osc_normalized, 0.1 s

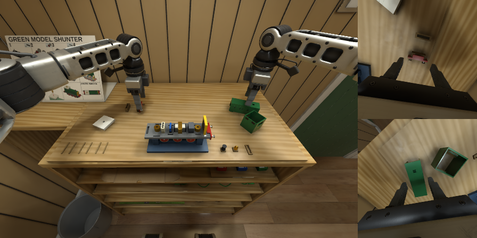R 553 -276 81, 0 -1 -100, -94 34 0, 54. L 569 159 56, 0 3 -100, 100 1 0, 70. Base. Head 0 45. Camera 121 0 394, 71 0 -71, 0 -100 0

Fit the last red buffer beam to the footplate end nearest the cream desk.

[0.000, 0.000, 0.000, 0.000, 0.000, 0.000, 0.02, 0.001, -0.001, -0.045, 0.000, 0.000, 0.000, -0.27, 0.000, 0.000, 0.000, 0.000, 0.000]
